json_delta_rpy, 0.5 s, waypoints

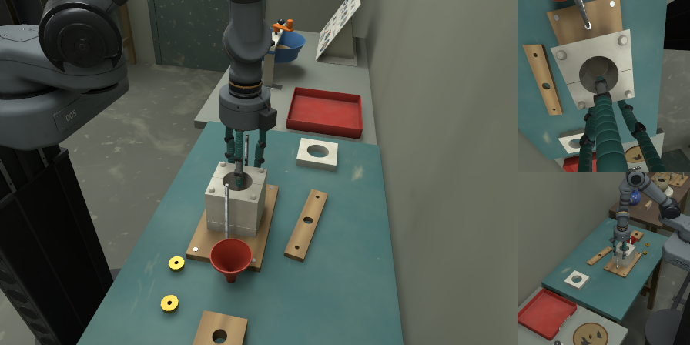R 424 141 113, 0 0 -100, -82 -58 0, 54. Base. Camera 612 -463 628, -19 75 -63, 96 28 5

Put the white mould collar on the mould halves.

{"arm": {"position": {"x": 9.4, "y": 12.4, "z": 85.4}, "rotation": {"roll": 0.1, "pitch": -0.1, "yaw": 7.9}, "grip": 0.48}, "base": {"forward": 0.0, "left": 0.1, "turn_left": 0.0}}
